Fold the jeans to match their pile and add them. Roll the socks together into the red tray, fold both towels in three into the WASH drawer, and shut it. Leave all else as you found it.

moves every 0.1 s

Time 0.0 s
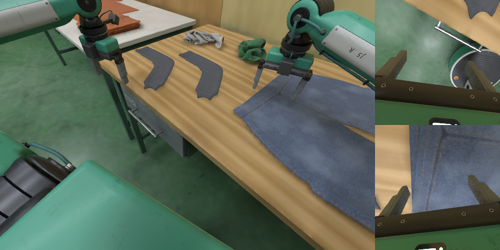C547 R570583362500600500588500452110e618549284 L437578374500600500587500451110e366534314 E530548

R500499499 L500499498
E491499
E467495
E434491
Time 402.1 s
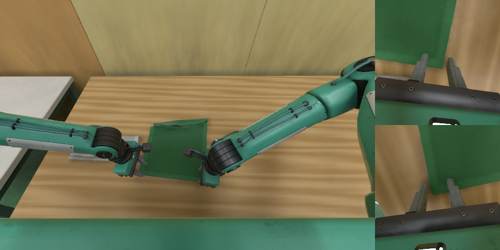C552 R513653307475596509512493599035e606560327 L459653313526596503489506401035e362560297 E500552

hold
hold
hold
R500500500
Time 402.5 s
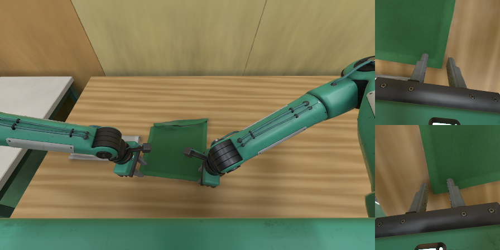C552 R513653307475596510512493599035e606560327 L459653313526596503489506401035e362560298 E500552

hold
hold
hold
R501504499 L501504499
R501509499 L501509499
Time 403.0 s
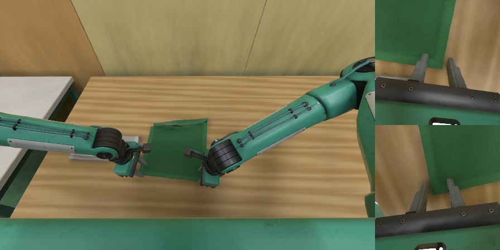C552 R513654307475596510512493599035e606560328 L459655313526596503489506401035e362561298 E500552

R501512499 L500511499
R500511499e496507501 L500510499
R500507499 L500506499
hold
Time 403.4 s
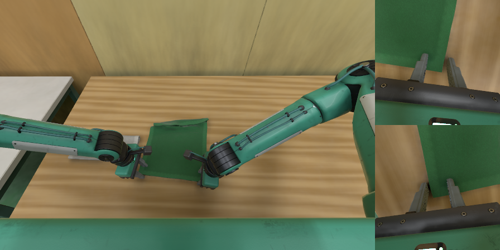C552 R513658307475596510512493599035e606563328 L459657313526596503489507401036e363563298 E500552

hold
hold
R501500504503500500490 L501501503503500499484
R501500507505500500490 L501501506505500499500
R501500505504500500492 L501501506505500500500
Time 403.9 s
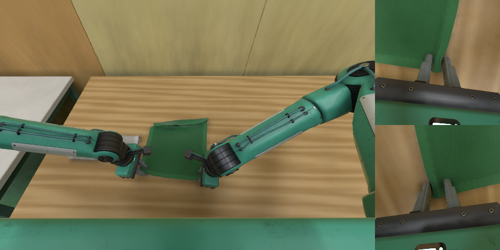C552 R513658309475596512512490599025e606563328 L459657315527596506489509401021e362563298 E500552

hold
hold
hold
hold
hold
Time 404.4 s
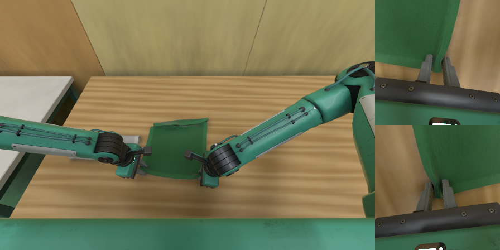C552 R513658310475596514512488599018e606563328 L459657315527596508488512401020e362564298 E500552

R501500502503500499491 L501501503503500499490
R501500504505500499491 L502501505505500499490
R501500504506500499491 L501501506506500499494
R501499503506500499500 L501500505506499499495
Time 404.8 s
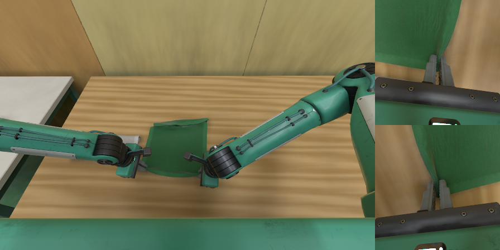C552 R514657311477595521512481598008e605564328 L460657317528595514489518402006e362565297 E500552

hold
L501500500502500500500
R501500500500500500495
L501500500501500500490
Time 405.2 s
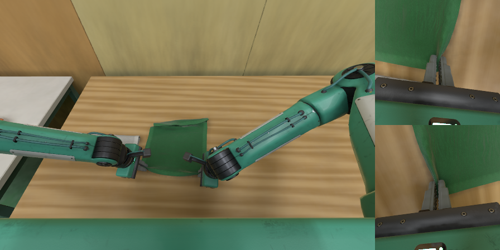C552 R514657312477595523512479597005e605565328 L460657317528594517489521403005e361566296 E500552

hold
R500500499 L500500500500500500500
hold
hold
hold
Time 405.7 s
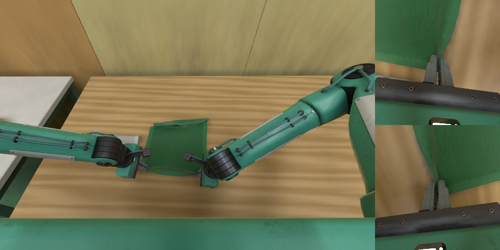C552 R514657312477595523512479597005e604565328 L460657317528594517489521403005e361566296 E500552

R502489503500499500500 L501490502e503490504
R503478508 L502478506e501484503
R503467513 L504467511500499500500e501478503
R504461516500499501500 L504461514500498500500
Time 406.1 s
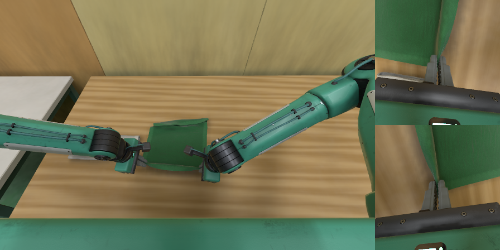C552 R514650315477595523511479597005e607557327 L460650320528594517490521403004e361560296 E500552

R505457519501498500500e512456492 L505457517501498500500
R505459520501498500500e511458490 L506458517
R505459522e511461488 L506459519501498500500
R505460524501499500500e514465486 L505460521501498500500
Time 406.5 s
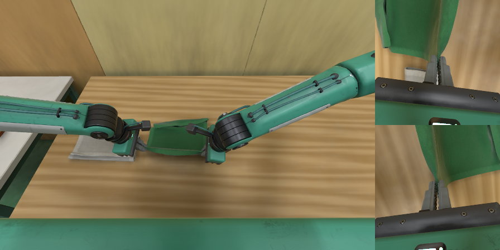C552 R516633323476594523508479597005e612540323 L462632328528594519492521403004e362550297 E500552

R506460525502498500500e512468485 L506460522
R506462525 L506462522501499500500
R506462526501498500500 L506462523502498500500
R506462527501498500500 L506463525
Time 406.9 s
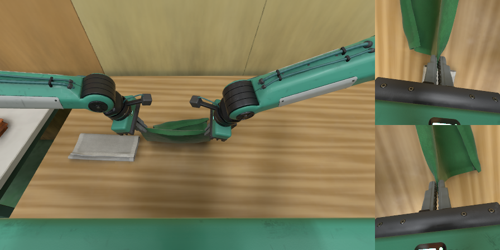C552 R518616334476594524506477597005e617527317 L464616337527594520494523403004e363542298 E500552

R506464527 L506463525501498500500e509482506
R506464529502499500500 L506464525501498500500e509482506
R506464529 L506463526502498499500e510484506
R506465529502499500500 L505465527e510486506
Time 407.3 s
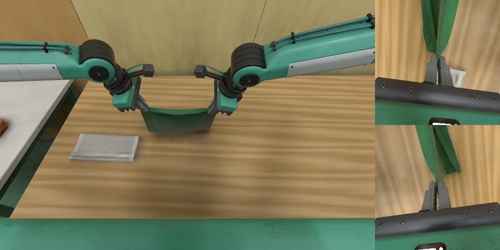C552 R520602346475594525504476597004e620521312 L466602348527594522496524403004e367535300 E500552

R506465530 L505465528502499500500
R505466531501499500500 L505467529
R505467532501499500500e497493499 L505466530502499500500
R505469532502498500500e494493501 L505469530
